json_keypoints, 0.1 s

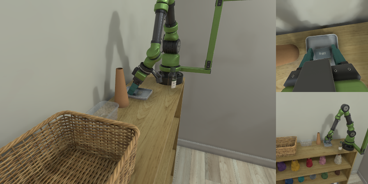R 256 -144 24, 2 -50 -87, -100 -5 1, 63. Camera 947 148 357, -85 -32 -42, -35 94 -1
{"arm": {"points": [253.4, -84.4, 128.4, 297.3, -142.0, 24.1, 214.0, -146.0, 24.5]}}

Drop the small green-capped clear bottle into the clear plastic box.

{"arm": {"points": [249.9, -72.0, 151.2, 285.0, -130.8, 47.6, 220.6, -133.9, 47.6]}}
